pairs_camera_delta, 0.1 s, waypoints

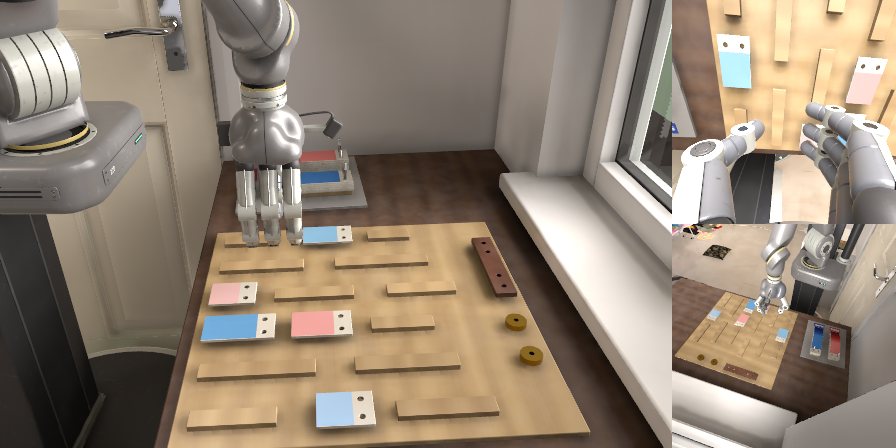R -91 -6 909, 2 87 49, 7 49 -87, 52, tips 0 -39 176, 30 37 178, 0 36 178, -30 36 178. Camera 548, -2 -87 -50

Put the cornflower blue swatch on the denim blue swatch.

position x=-20 y=+35 z=-60 rotation rx=-0.3 ry=-2.0 rz=-1.3 grip=+1 thumb thumb_x=+0 thumb_y=+0 thumb_z=+0 index index_x=+0 index_y=+0 index_z=+0 middle middle_x=+0 middle_y=+0 middle_z=+0 ring ring_x=+0 ring_y=+0 ring_z=+0
